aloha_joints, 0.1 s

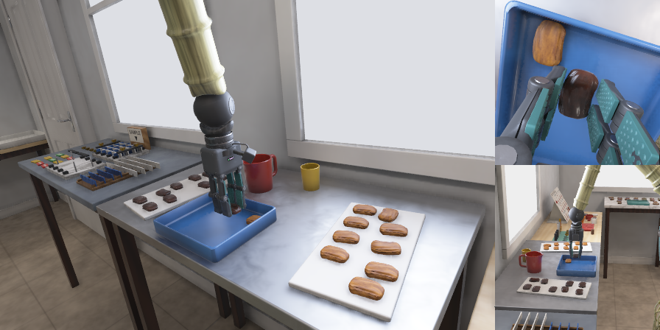R joints 138 6 8 120 -28 -20 -61, 632 -187 72, 1 1 -100, -100 1 -1, 35. Torso joints 711. Base. Camera 193 -710 391, 67 68 -32, 68 -73 -12
[2.409, 0.105, 0.141, 2.092, -0.490, -0.352, -1.063, 0.31, 0.711, 0.000, 0.000, 0.000]

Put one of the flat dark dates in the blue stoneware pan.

[2.413, 0.130, 0.104, 2.108, -0.517, -0.338, -1.088, 0.30, 0.711, 0.000, 0.000, 0.000]
